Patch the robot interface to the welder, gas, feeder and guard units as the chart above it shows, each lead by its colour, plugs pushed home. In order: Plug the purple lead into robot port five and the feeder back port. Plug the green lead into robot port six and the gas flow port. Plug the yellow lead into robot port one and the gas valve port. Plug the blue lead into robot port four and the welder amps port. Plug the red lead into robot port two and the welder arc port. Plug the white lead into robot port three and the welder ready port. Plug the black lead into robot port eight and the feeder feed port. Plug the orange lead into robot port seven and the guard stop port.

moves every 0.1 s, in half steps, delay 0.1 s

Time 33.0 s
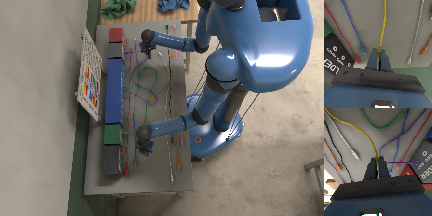C567 R456857488486597518408494462011e541820481 L456857330492598480592500462012e534819369

R483498395494468505500 L485498517500532500500
R485500395494468505500 L485500517500532500500
R485500395495468507500 L487500515500532500500
R487502395494466505500 L487500517500532500500
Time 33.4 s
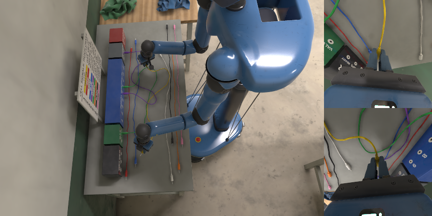C567 R453857468480597512418490444011e539820480 L453857333488598482582500443012e534819369

R487502395494466505500 L487500517500532500500
R487502395494466505500 L487502517500530500500
R487502395494466505500 L487502517502530500500
R485500395494468505500 L487500517502532500500
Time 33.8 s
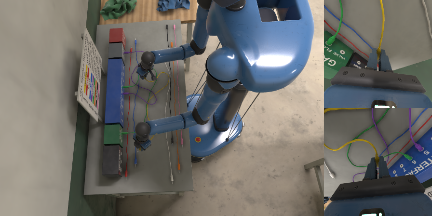C567 R450857445475597503435486425011e534820476 L451858337484598486566499425012e534819369

R487500395494468503500 L487500515500532500500
R487502395492466503500 L487500515500532502500
R487502395492466503500 L487500517500532502500
R487500395494466503500 L487502517500532500500
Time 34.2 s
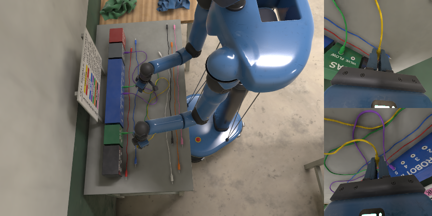C567 R447858422473596493456481412011e526818469 L448858341481598490545500411012e533819369

R485500397494468503500 L483504518500530500500
R481504399492468501500 L481506518500528500500
R478508406492468501500 L477510518500528500500
R474510414494470501500 L472516519500526500500
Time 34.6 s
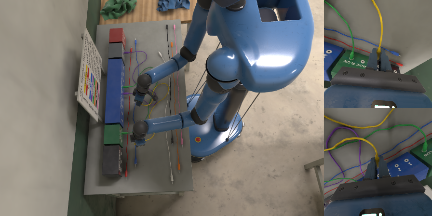C567 R444858399475595482479477405011e517814459 L444859345479598495524500403012e531819369

R468516429494474501500 L464520519500522500500
R463522439494478501500 L461524517500520500500
R462524455496482500500 L467520513500516500500
R465520471498488500500 L475516510500510502500
